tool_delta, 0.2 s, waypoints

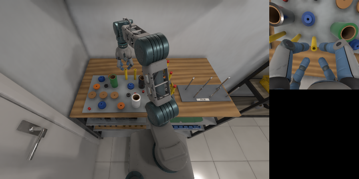R -69 534 584, 0 100 0, -82 0 57, 41, tips 0 -30 157, 30 0 157, 0 30 157, -30 0 157. Base. Head 2 55. Camera 687, 0 82 57, 100 0 0

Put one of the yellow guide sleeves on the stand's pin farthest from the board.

R500499518500500500495t500505500i495500500m500495500r505500500 B500500500
